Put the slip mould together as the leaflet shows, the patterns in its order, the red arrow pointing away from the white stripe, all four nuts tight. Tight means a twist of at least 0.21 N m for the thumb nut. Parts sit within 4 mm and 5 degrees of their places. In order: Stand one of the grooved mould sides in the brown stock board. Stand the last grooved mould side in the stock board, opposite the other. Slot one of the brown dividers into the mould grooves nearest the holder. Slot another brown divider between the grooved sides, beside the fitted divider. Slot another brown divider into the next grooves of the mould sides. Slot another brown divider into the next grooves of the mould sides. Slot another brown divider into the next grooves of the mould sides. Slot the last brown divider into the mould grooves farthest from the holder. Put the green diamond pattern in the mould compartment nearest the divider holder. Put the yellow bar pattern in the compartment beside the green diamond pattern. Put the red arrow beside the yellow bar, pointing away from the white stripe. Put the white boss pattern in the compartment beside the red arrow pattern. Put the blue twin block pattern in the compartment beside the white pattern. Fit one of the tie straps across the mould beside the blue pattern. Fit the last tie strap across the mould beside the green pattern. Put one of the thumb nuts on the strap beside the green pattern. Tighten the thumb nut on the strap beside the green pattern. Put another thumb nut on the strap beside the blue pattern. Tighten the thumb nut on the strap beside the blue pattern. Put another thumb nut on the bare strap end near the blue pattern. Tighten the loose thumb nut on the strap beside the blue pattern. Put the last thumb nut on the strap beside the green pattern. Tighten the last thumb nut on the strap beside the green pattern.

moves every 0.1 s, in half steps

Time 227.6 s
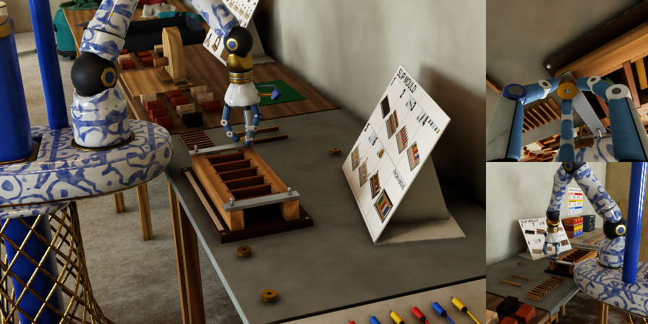C522 R490672727500600500439500421032t500476647i521512647m480512646e436551745

R500498500502386500500t500494500i504503500m495503500
R500498498502386500500m497502500
R500500500500384500500
R500500500500384500500
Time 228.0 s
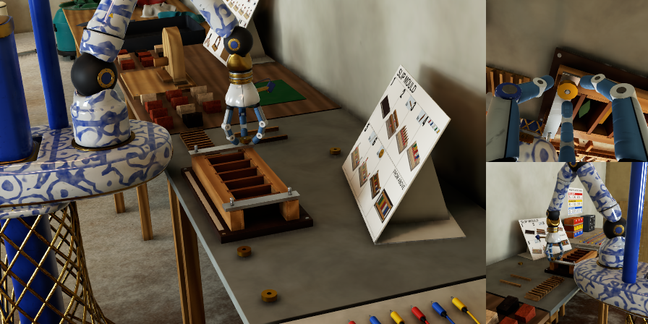C522 R490672726501600500518500402043t500471647i525515647m475515646e437548736

R500500500500384502500
R502498498500386502500
R500500500500386500500
R500500500502386500500
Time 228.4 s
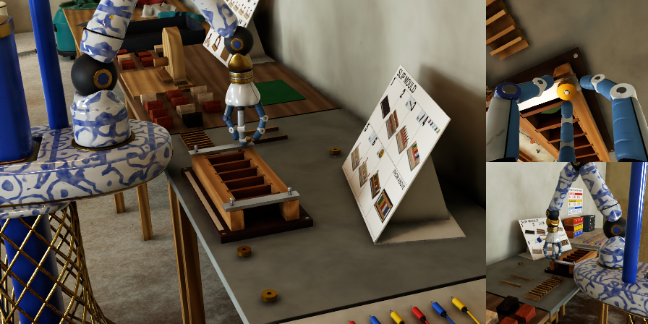C522 R490672726500600499586499448043t500470647i525515647m475515646e438547730

R500500500502386502500
R500500498500384502500
R500500500500384500500
R500498500502386500500
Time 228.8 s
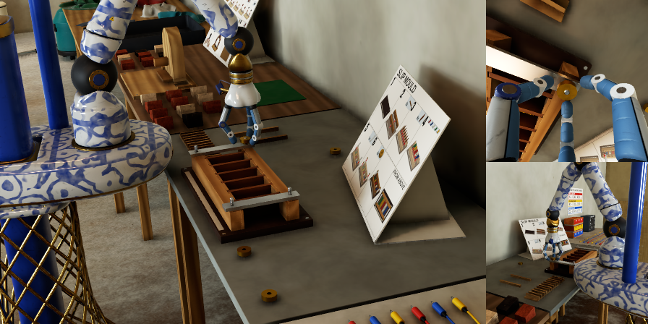C522 R490672726500600500596500529043t500470647i525515647m475515646e439546724

R500498500500386500500
R500500500500386500500e505498485
R500500500500386502500
R500500500500386502500
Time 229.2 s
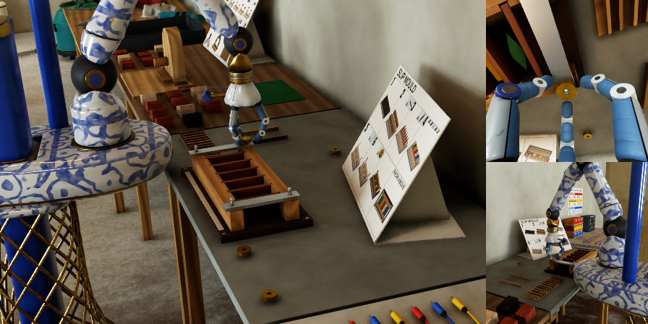C522 R491672726500600500542500591043t500470647i525515647m475515646e440546720

R500500498500384500500
R500500500502392500500
R500500500500432500500
R500500500500474500500
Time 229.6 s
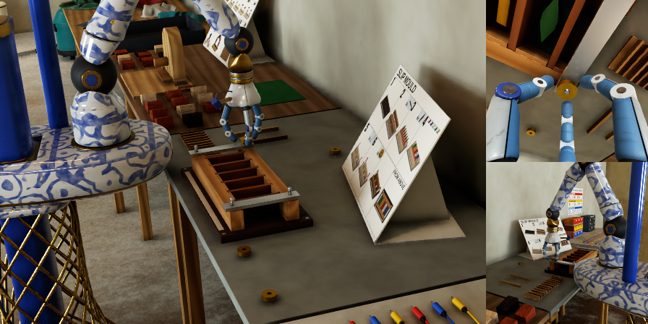C522 R491672726500600500473500596043t500470647i525515647m475515646e441546715

hold
hold
R500500500500502500500t500503500i498498500m502499500
R500498500500504500500t500508500i493495500m507496500
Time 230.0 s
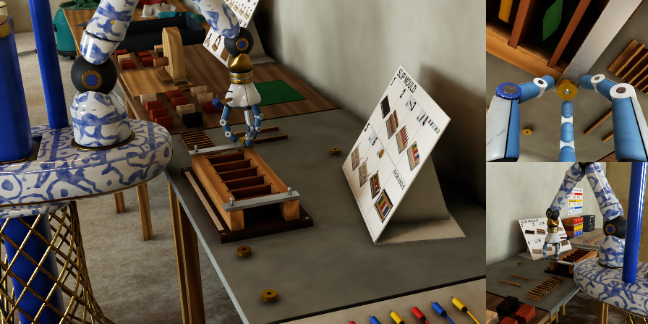C522 R491672726500600500471500596040t500472647i524514647m476514646e441546715

R500498500500504500500t500503499i497498499m503498499
R500500500500506500500t500510497i487493495m513492495
R500500500500510500500t500504500i497498500m503498500
R500500500500520500500t500502501i498499501
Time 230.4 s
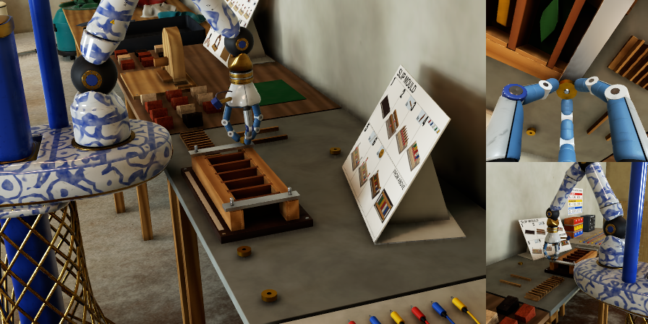C522 R491672726500600500478500597026t500479646i518510646m482510646e441546715

R500500500500558500500t500504499i494497498m506497498
R500500500500596500500t500513493i482490489m518490489
R500500500500614500500t500521488i473485481m526485482
R500500500500618500500t500520489i474487483m523486484
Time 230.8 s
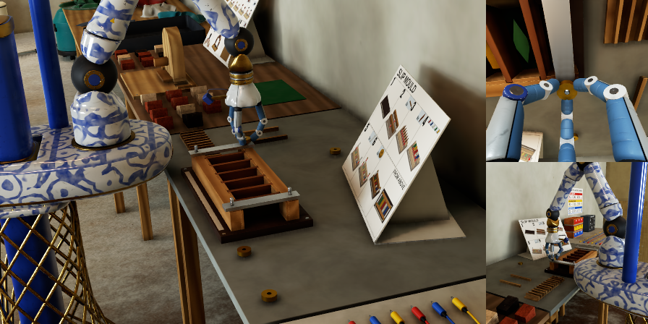C522 R491672726500600500544500590023t500480645i517509645m484509645e440546719

R500498500500618500500t500520489i474487483m524486484
R500498502498618500500
R500498502498620500500
R500498502500618498500
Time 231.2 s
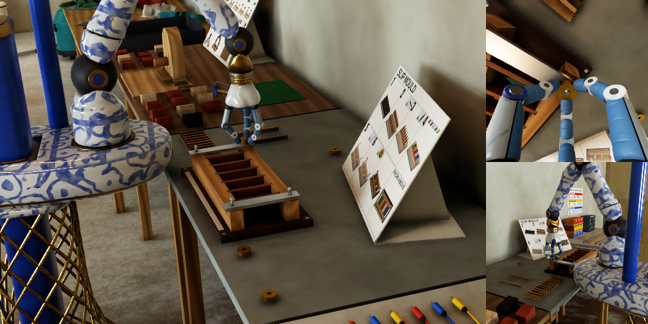C522 R491673726500600500597500524022t500480645i517509645m484509645e440546724

R500498502500618498500
R500498502500618500500
R500498502500618500500e492506535
R500496500500618500500
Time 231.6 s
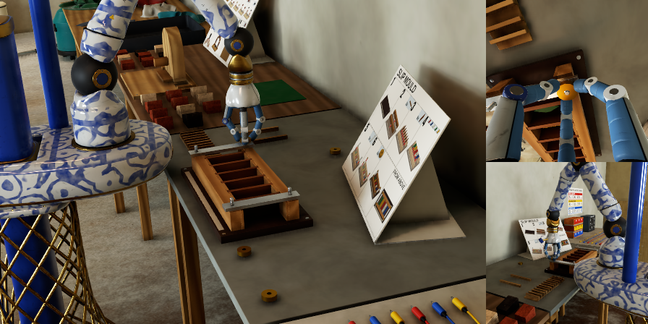C522 R490673726500600500582500442022t500480645i516510645m483509645e439547730

R500496502498620500500
R500498502498612500500m526487483
R500496502500570498500
R500496500500526498500
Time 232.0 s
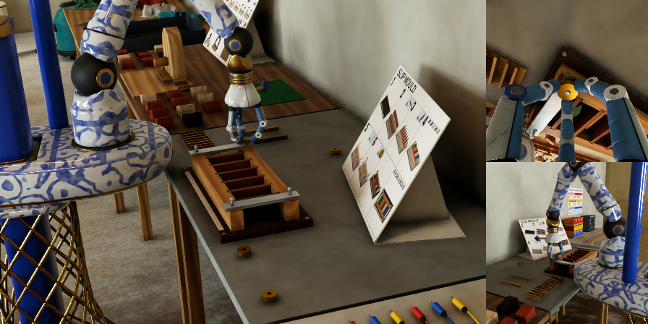C522 R490673726500600500531500405022t500481645i517510645m484510645e438548736

hold
hold
R500496500500544500500
R500496502500582500500
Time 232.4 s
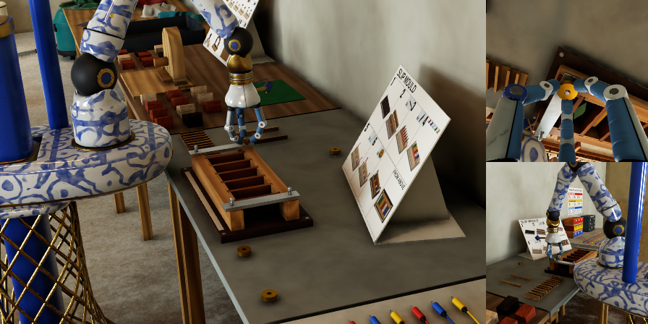C522 R490673726500600500510500401022t500481645i517509645m484510645e437549737

R500496502500564500500
R500496500500524500500i473487482
hold
Rt500516492i476488485m522487486
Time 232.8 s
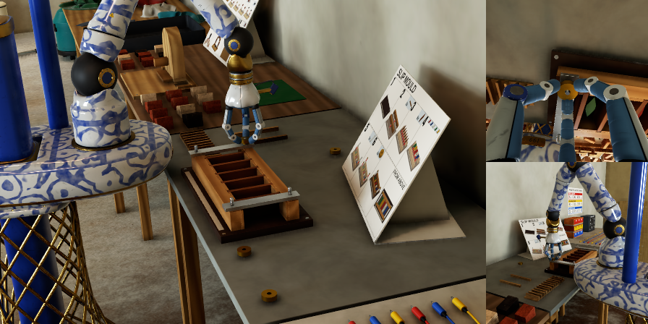C522 R490673726500600500491500400022t500481645i517509645m484510645e437549739

Rt500512495i481491489m517490490
hold
Rt500512494i481492489
R500496502
hold
Rt500513494i479490488m519489489
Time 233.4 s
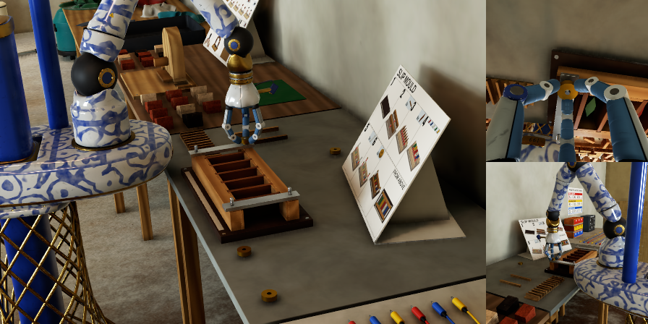C522 R490673726500600500491500400023t500481645i517510645m484510645e437549739

Rt500515492i476489485m522488486
Rt500518491i474487483m524486484
R500496500500524500500t500519490i473486482m526485482
R500496500500568500500
R500496500500574500500t500518490
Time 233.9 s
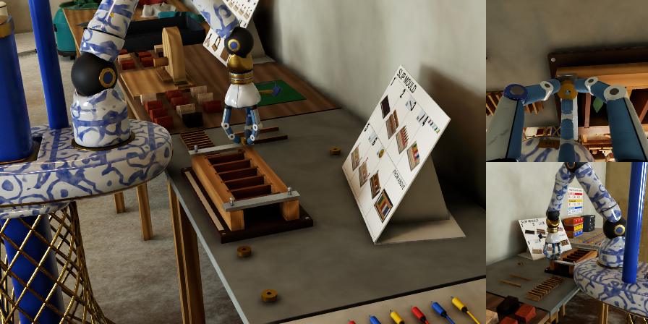C522 R490673726500600500462500407022t500481645i517510645m484510645e437550741

R498494500500542500500
hold
hold
R500496500500534500500
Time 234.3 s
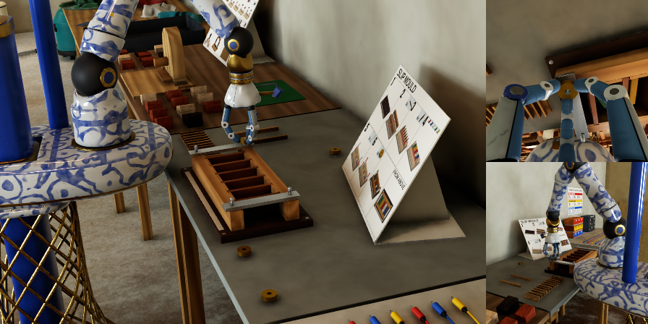C522 R490673726500600500451500413022t500481645i517510645m484509645e437551743

R500496500500562500500
R500494502500548500500
R498494502500520500500i472487481
hold
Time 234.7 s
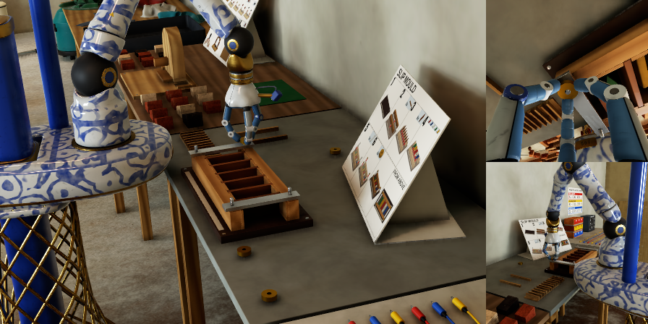C522 R490673727500600500428500431022t500481645i517509645m484510645e436552746

hold
R498496500500520500500
R498496500500538500500
R498494500500530500500
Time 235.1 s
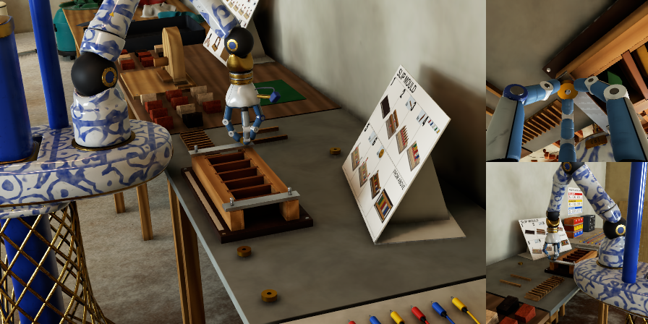C522 R490673726500600500419500441022t500481645i517509645m485510645e436552747

hold
Ri471489481m524485483
hold
R498496502500504500500
R498496502500528500500
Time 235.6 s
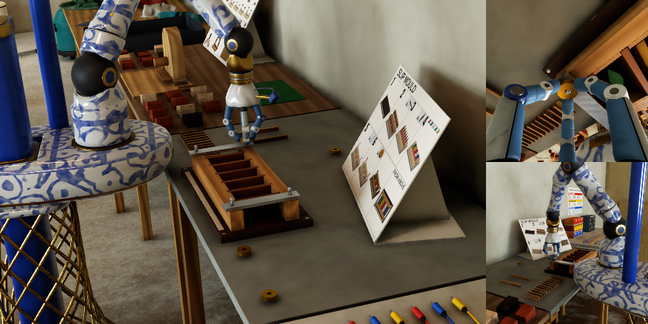C522 R490673726500600500416500446022t500481645i518509645m485510645e436553748

R498494502500550500500
R498494502500540500500
Ri470490481m523484483
hold
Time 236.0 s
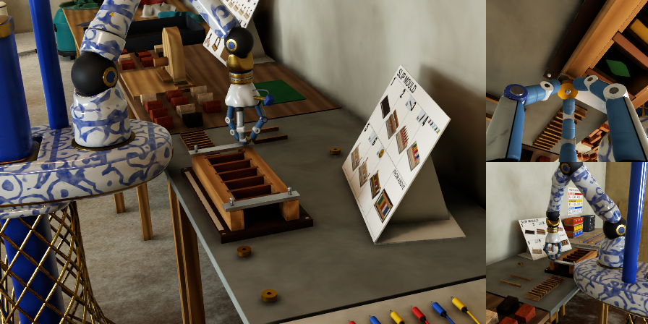C522 R490673726500600500405500469022t500481645i518507645m486512645e436554750

R498496502500500500500i469492481m523482483
R498496502500506500500
R498494502500528500500e495508519
R498494502500550500500t501517491i468493481m522481483
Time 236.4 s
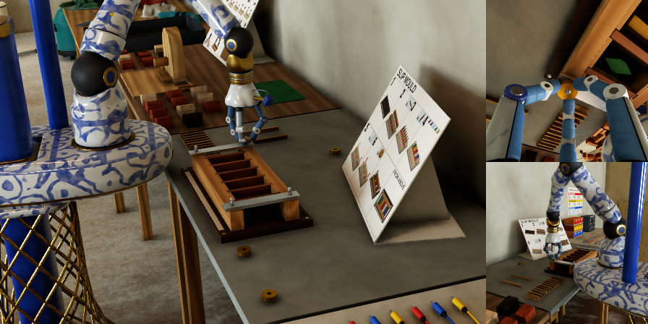C522 R490673726500600500403500477022t500481645i518507645m485512645e436555752

R498496502500540500500
hold
Rt501517491i468494480m522480482
hold
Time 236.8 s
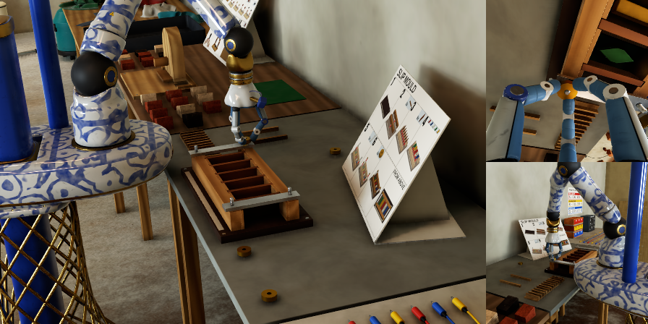C522 R490673726500600500400500494022t500481645i518507645m485512645e435556754

R497496504500506500500t501517491i468495481
R497496504500530500500
R497494504500550500500t501517491i467496480m522480482
R497494504500540500500
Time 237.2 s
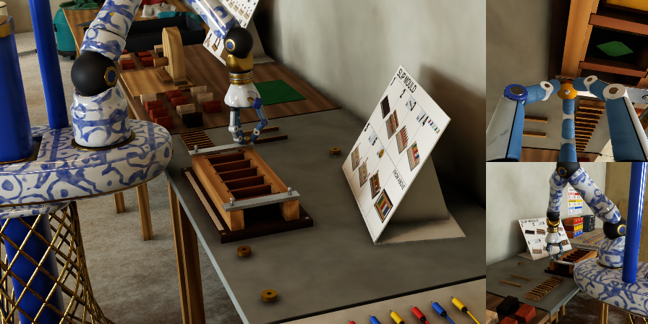C522 R490673726500600500401500513022t500481645i518507645m485511645e435557756

hold
hold
Rt501517491i467497480m521478482
R499496504500504500500
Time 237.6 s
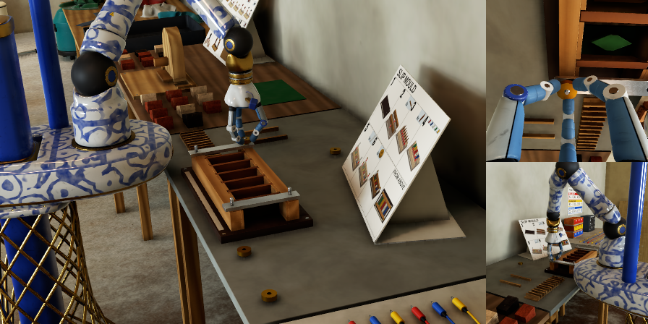C522 R490673726501600500402501520022t500481645i518507645m485511645e435558757

R499496504500524500500
R499496504500542500500t501517491i466498480m521478481
R499496504500532500500
R499496504500514500500
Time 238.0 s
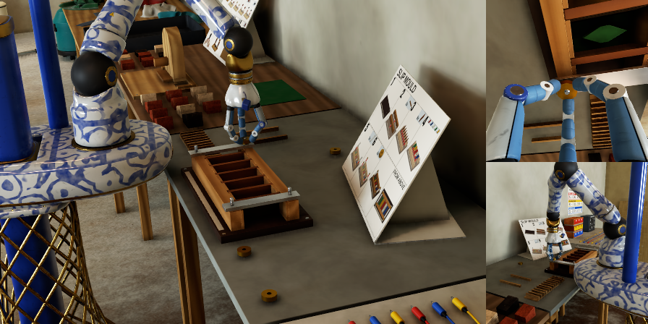C522 R490673726501600499408501539022t500481645i517507645m485511645e435560759

hold
Rt501517492i466499480m521476481
Rt501513494i472497485m519484486
Rt500504498i491498496m506493496
R499496504502498500500t500499500i500501500m499500500
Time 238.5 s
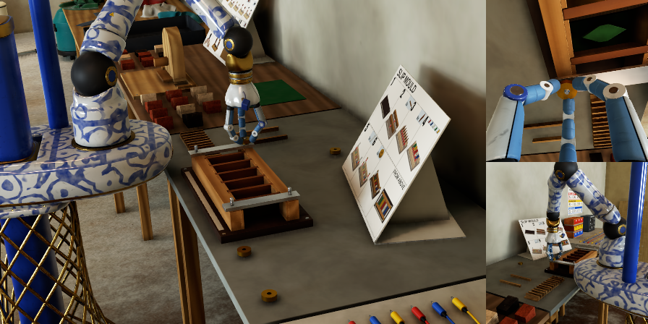C522 R490672726501600499408501540024t500480645i519506645m485512645e435560760

R499496504502490500500i500501500m499500500
R498498502500478502500t500499500i500502500m498501500
R497500504500444502500t500499499i500502499m498501500
R497500504500408500500t500495500i504505500m494503501
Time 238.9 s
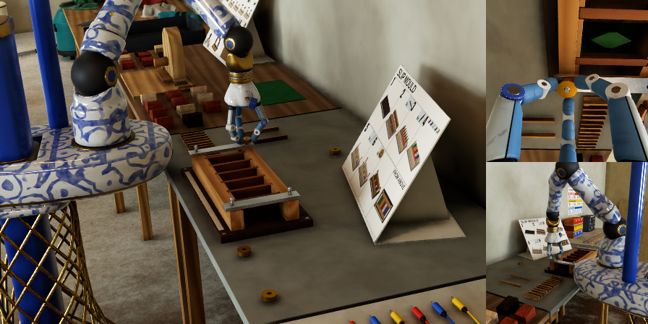C522 R490672727500600500401500512030t500477645i522509645m483513645e435558757

R497500504500392500500t500492500i506507500m492503501
R498500502500390500500t500493501i506507501m492502501
R498500502500390500500i503504501
R498500498500390500500t500499501
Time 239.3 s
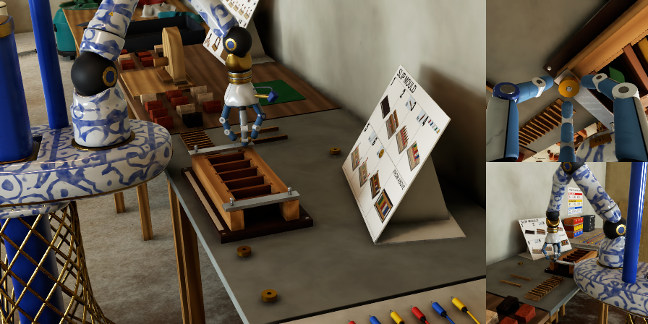C522 R490672727500600500423500437045t500469646i527516646m475515646e435553748

R498500498500390500500
R499500496500390502500
R499498496500392502500
R501498496502392500500m499500500
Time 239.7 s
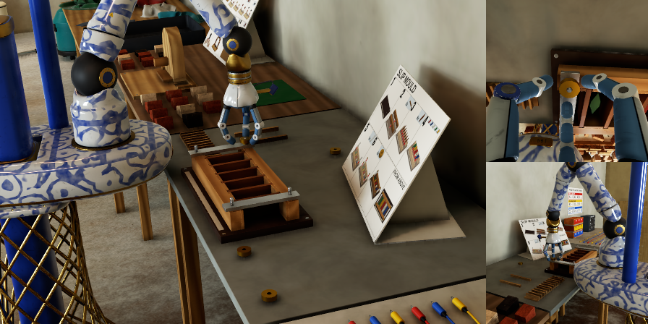C522 R489672727500600499492499400045t500469647i527516646m474515646e436549740

R501500496502390500500
R501500496500398500500
R500498498500434500500
hold
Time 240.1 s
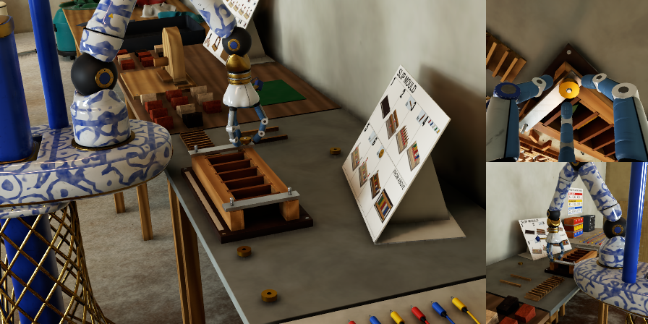C522 R489672726500600500549499413046t500469647i527516646m473515646e437547733

R500500500
hold
hold
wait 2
R500502498
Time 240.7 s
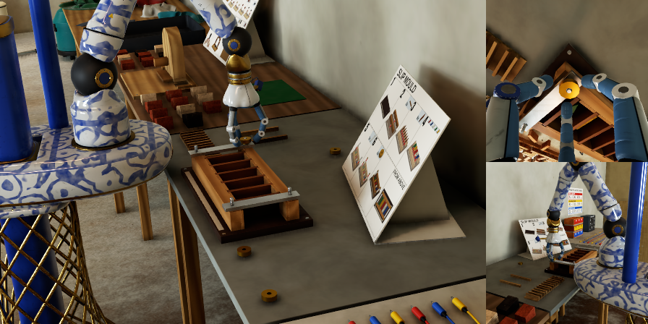C522 R490672726500600500549500413046t500469647i527516646m473515646e437547733

hold
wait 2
Rt500505500i496498500m504498500
hold
Rt500505500i496498500m504498500
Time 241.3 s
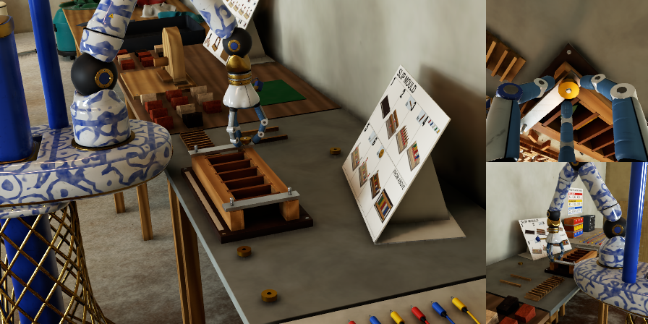C522 R490673726500600500549500413040t500473647i524514646m476514646e437548733

R500500500500502500500t500505500i496497500m504498500
Rt500505500i496497500m504498500
R500500500500502500500t500505500i496497500m504498500
R500500500500502500500t500505500i501500500m504498500
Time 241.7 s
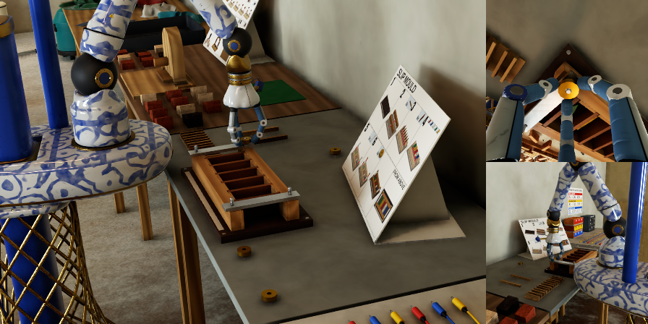C522 R490673726500600500548500412031t500478647i522513647m479512646e438548733

R498500500500504500500t500500499m504498500
R498500500500508500500t500499499m504498500
R500500500500518500500t500499500m504498500
R500500502500548500500m504498500
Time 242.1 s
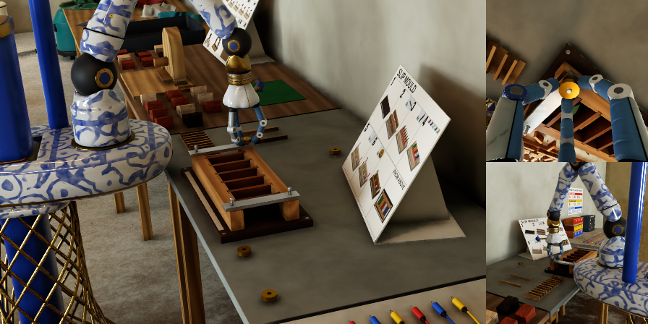C522 R489673726500600500541500409028t500478646i523513647m484509647e437548734

R499498504500572500500i499500500m500499500
R499498504500554500500t500508497i489494496m510494495
R500500500500522500500t500516492i478488489m520488487
Rt500522487i470483480m529483478
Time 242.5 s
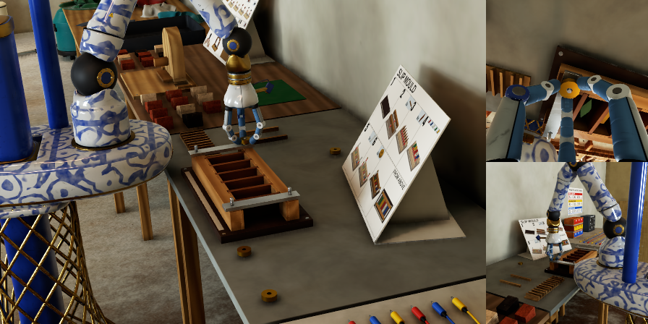C522 R489673726500600500507500400022t500482645i521511646m486508646e437548737

Rt500517491i475486485m524487483
R500498500500504500500i474486485
R500498502500528500500t500517491i474486484m524488483e495504515
R502498502500550500500i473486484m525487483
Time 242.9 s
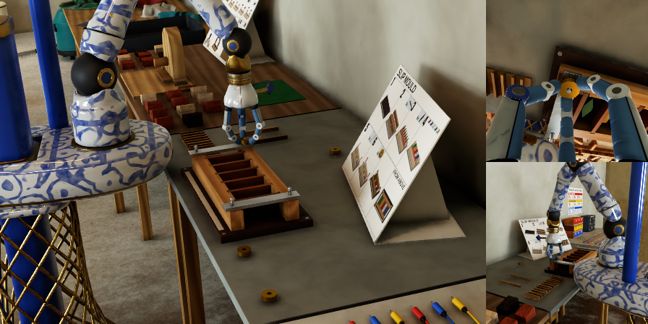C522 R489673726500600500499500400021t500483645i521510646m487507645e437549738

R502498502500540500500t500519489i470486482m525485481
R502498500i468488481m524483481
Ri467490481
Rm522482482
Rt500514492i475490487m518486487
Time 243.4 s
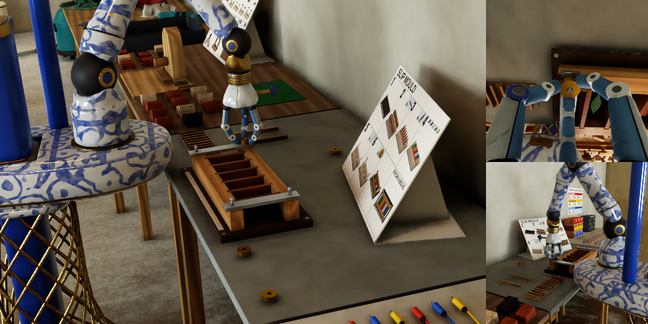C522 R489673727500600500482500402022t500483645i524508646m489509645e436550740

Rt500505498i490497497m506495497
Rt500499500i500500501m499500500
Rt500499500i501501500m499501500
Rt500499500m499500500
Rt500498499i502501499m499500499
Rt500494500i504504500m494502499
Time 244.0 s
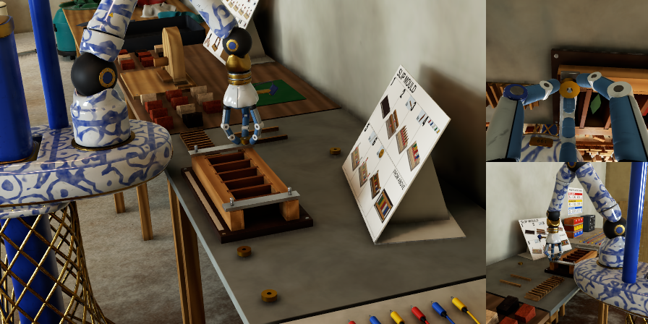C522 R489673727500600500482500402027t500480645i525509646m487511646e436549740

Rt500487501i507507501m484507500
Ri504507501m485506501
Rt500493501i501504500m490504501
Ri499502500
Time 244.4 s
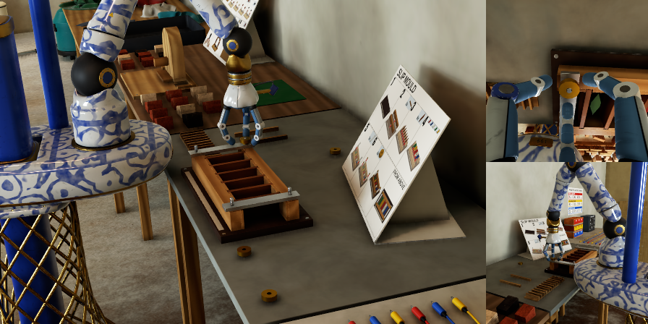C522 R489673727500600500482500402050t500468646i530516647m472517646e437550740

hold
Rm500499500
Ri499500500
hold
R500498500
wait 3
R504498499t500505500i495497500m504498500
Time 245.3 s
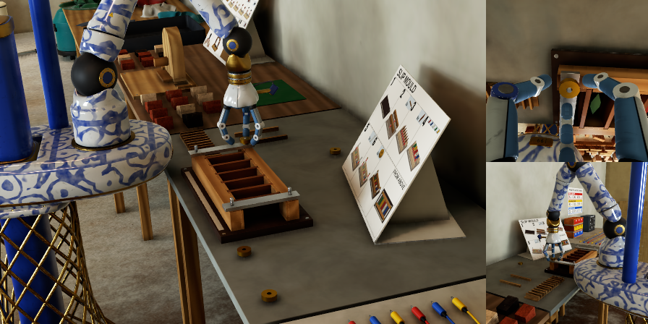C522 R489672727500600500482500402050t500467646i529516647m472516646e436549740

R509498497500502498500t500510500i490495500m509495500
Rt500511500i489494500m510494500
R502500498500504500500i493496500m507496500
R500500500500508500500t500506498i491495496m508496497
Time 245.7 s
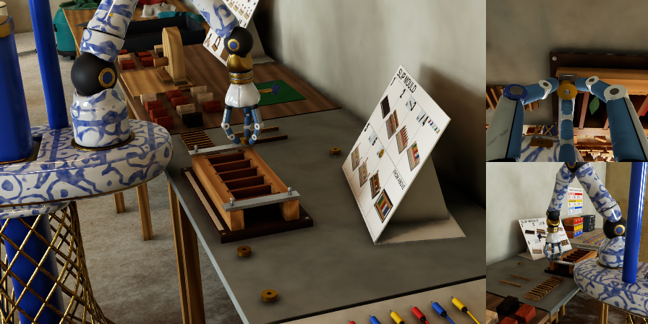C522 R491672726500600500479500402027t500478646i518511647m481511646e437550740

R500500500500518500500t500501500i498499499m501499500
R500500500500548500500t500505498i493496497m506496497
R500498500500570500500t500513494i482490490m517489491
R500498502500554500500t500521489i472486482m527483482
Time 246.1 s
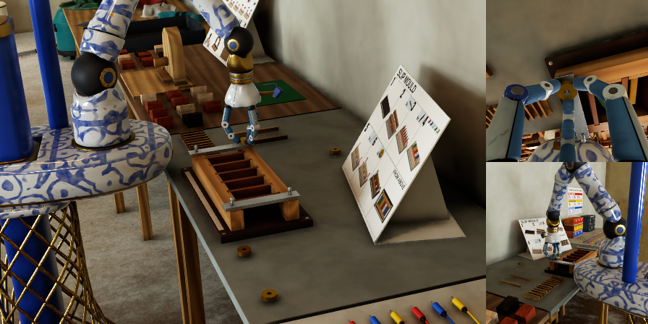C522 R491672726500600500447500415023t500481645i519507646m484513646e437551743

Ri470488482m526481482
R500498500i470491482m522480483
Rt500517491i470493484m520479484
Ri471495484m519479485
Rt500516492i471495485m518479486
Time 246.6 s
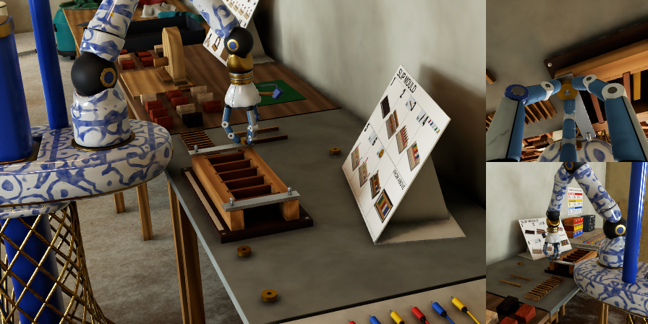C522 R491673726500600500444500417022t500482645i518506646m485513645e437551744

R500498500500518500500i472496486m518479486
R500498500500546500500m517479486
R500498502500550500500
R500498502500528500500m515477487
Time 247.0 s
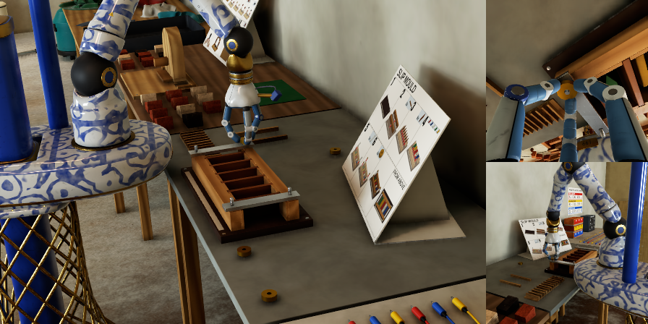C522 R490672726500600500425500434022t500481645i516509646m487514645e436552746

Rt500516492i475493487m514476487
Rm513475487
Rm512475487
R502498500500518500500
R502498500500546500500t501516492i476494487m511474487
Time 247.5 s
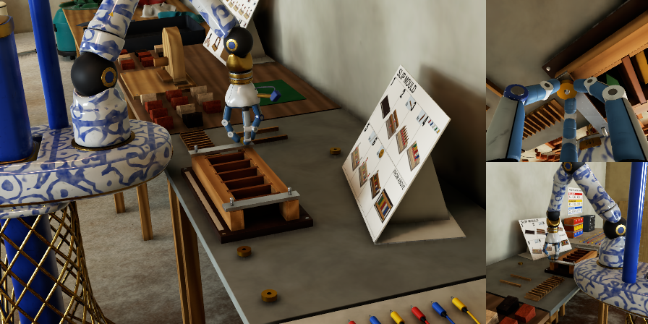C522 R490672726500600500422500437023t500480646i516509646m487514645e436552747

R502498502500552500500
hold
R502498502500510500500t501517492m511472487
R502498502500504500500t501519491i477495488m511471486
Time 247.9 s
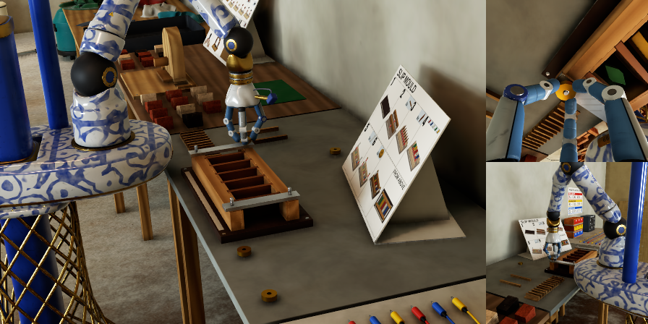C522 R490672726500600500410500456022t500480646i515508645m486515646e436553749

hold
Rt500510496i489497495m510488493
R501498506t500499500i501500500m501500500
Ri501501500m499500500
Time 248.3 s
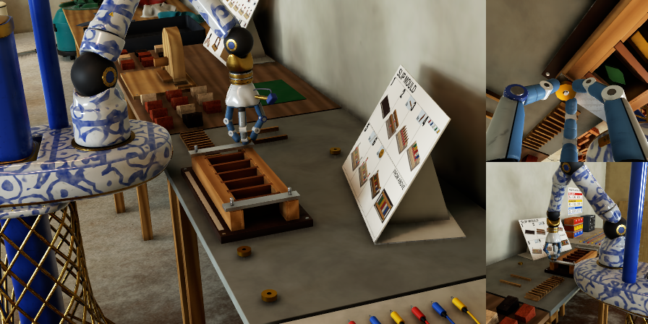C522 R491672726501600500410500457024t500480646i516508646m486516646e436553749

Rt500498500i500501500m498499500
Rt500498500i500501499m497499500
Rt500497500i500501499m497499500
Rt500491500i508506499m490501500
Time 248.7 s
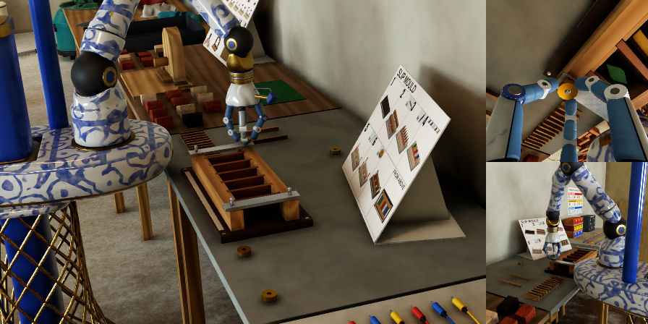C522 R491672726501600500410500457030t500477646i519510646m483517646e436553749

Rt500491500i511508500m489501500
hold
Rt500497501i505503501m495500501
Ri501500501
